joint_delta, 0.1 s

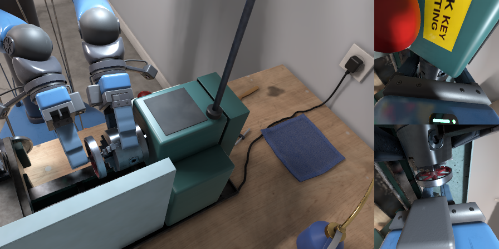R joints -23 26 74 -26 -44 -59, 745 -9 199, 87 4 -49, 49 -1 87, 22. L joints -12 23 81 -3 -49 -81, 744 77 199, 82 -14 -56, 57 0 82, 81. Torso joints 818. Camera 1053 -46 682, -48 41 -78, 50 85 14

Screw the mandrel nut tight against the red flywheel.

R489469472310632673500 L500500500500500500490
